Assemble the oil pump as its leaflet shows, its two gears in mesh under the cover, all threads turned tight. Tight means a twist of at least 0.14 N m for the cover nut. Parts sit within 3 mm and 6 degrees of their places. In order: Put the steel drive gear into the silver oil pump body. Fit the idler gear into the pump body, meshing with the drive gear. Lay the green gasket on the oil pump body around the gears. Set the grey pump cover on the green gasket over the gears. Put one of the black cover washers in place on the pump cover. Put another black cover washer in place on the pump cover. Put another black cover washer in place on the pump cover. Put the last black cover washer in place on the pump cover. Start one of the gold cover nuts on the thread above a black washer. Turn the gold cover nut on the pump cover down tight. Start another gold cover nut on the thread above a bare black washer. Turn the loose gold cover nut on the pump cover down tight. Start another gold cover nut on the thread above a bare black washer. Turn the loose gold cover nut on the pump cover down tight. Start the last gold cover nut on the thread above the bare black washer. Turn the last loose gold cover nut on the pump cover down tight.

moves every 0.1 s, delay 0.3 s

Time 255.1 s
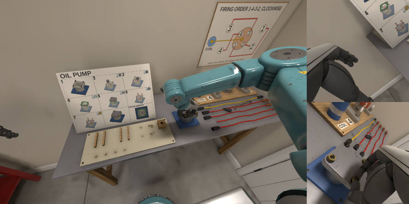C544 R542605330500600500595500530005t518532606i518560609m507545563e584533313 L383583278500600500525500403096t515512623i521394624m504394625e376519184 E486544

R501500501500459500500i500500499m500499507
R501500501500443500500m500500505e534490484
R501500501500439500500m500501504
R500500501500439500500t499500500
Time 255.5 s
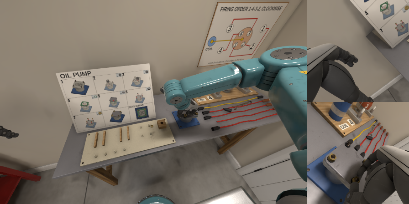C544 R542605330500600500589500546009t518530607i518564609m507543569e588531312 L383583278500600500525500403096t515512623i521394624m504394625e376519184 E486544

R500500501500439500500
R500500501500441500500
R500500501500444500500
R500500501500449501500
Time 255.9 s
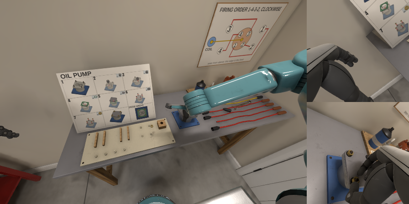C544 R542605331500600499533501594009t518530607i518564608m507543574e602530304 L383583278500600500525500403096t515512623i521394624m504394625e376520185 E486544

R500500502500456501500
R500500502500462501500
R499500501500464500500
R499499501500465500500e499498501
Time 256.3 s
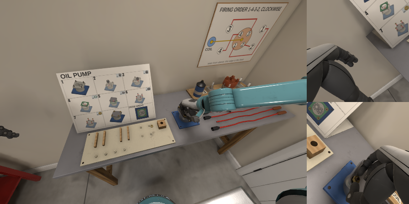C544 R542606331501600500454501589009t517530607i518564608m507544574e619533289 L383583278500600500525500403096t515512623i521394624m504394625e376520185 E486544

R499499501500466500500e497505504
R500500501500467500500
R500501500500464500500
R499500499500459500500
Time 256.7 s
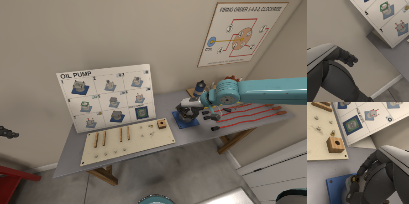C544 R542605331501600500416501554009t517530607i518564608m507544574e621533286 L383583278500600500525500403096t515512623i521394624m504394625e376520185 E486544

R498500499500454500500
R498500499500448500500
R498500499499443500500
R498500498499440500500e458501534
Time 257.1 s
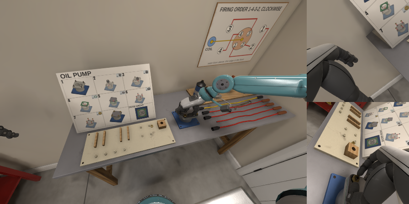C544 R542605331501600500400501505009t517530607i518564608m507544574e618535291 L383583278500600500525500403096t515512623i521394624m504394625e376519185 E486544

R498500498500438500500
R500500498500438500500
R501501499500438499500e457499522
R501500499501438499500
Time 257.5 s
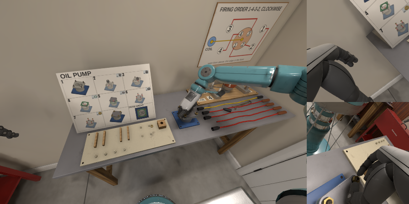C544 R541605331500600500426500432009t517530607i518564608m507544574e604537303 L383583278500600500525500403096t515512623i521394624m504394625e376520184 E486544

R501500499501438499500e467492512
R502500499501439499500
R502500500501440499500t500501500i500499500e481491505
R501500500500456500500t500505500i500495500
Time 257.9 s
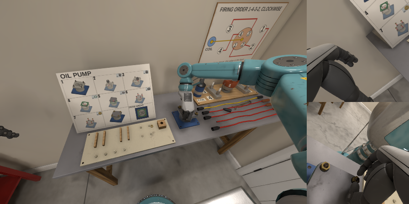C544 R541605330499600500506500400009t517530607i518564608m507544574e587537313 L383583278500600500525500403096t515512623i521394624m504394625e376520184 E486544

R500499500500480500500
Ri500495500
Rt500499500i500495500
Rt500497500i500495500
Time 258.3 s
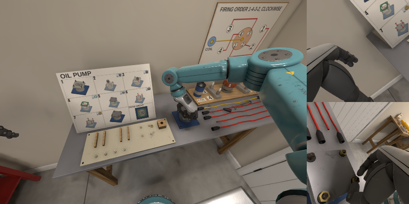C544 R541605330499600500576500435007t517531607i518562608m507544574e579534315 L383583278500600500525500403096t515512623i521394624m504394625e376519184 E486544

Rt501500498i501498498
R500501501500517500500t501503498i501497497m500500498
R499501501500541500500t501506498i501495497m500500497e509506498
R499501502500557500500m500500497
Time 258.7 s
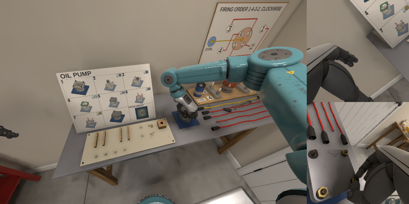C544 R541605330499600500578500438003t517533607i518557609m507544574e579534315 L383583278500600500525500403096t515512623i521394624m504394625e376519185 E486544

R499501502500562500500t500505498i501493497m500500497e523505493
R499501502500562500500t500505498m500500497
R500501502500562500500t500506497i501492496m500500497e538504484
R500501502500562501500e542501479
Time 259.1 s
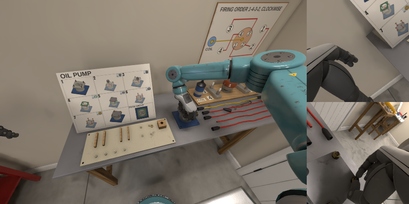C544 R541605330500600501530501405002t518534606i518558608m507544571e585536313 L383583278500600500525500403096t515512623i521394624m504394625e376519184 E486544

R501501502500562501500t501507497i502491495m500500497
R501501502500563501500
R502501502500563500500t501508496i502490494m500501498e543499466
R502501502500558500500
